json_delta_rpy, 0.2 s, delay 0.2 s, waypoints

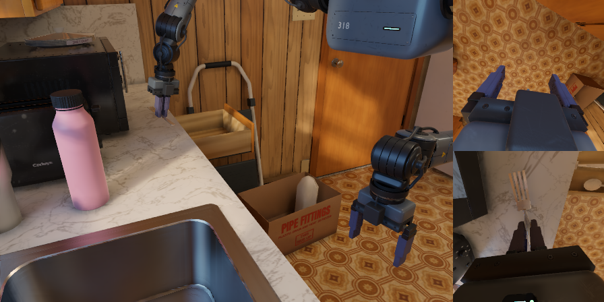R 443 -523 971, 16 -10 -98, -99 -4 -16, 13. L 309 241 854, 0 0 -100, 0 -100 0, 94. Base. Camera 870 517 1343, -50 -75 -43, -82 57 -2

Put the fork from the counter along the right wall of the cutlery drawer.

{"right": {"position": {"x": -67.4, "y": -55.4, "z": -0.4}, "rotation": {"roll": -10.7, "pitch": -1.2, "yaw": 13.9}, "grip": 0.00}, "left": {"position": {"x": -0.4, "y": 0.4, "z": 0.9}, "rotation": {"roll": 0.1, "pitch": 0.0, "yaw": 0.0}}, "base": {"forward": 0.2, "left": 0.1, "turn_left": 0.0}}
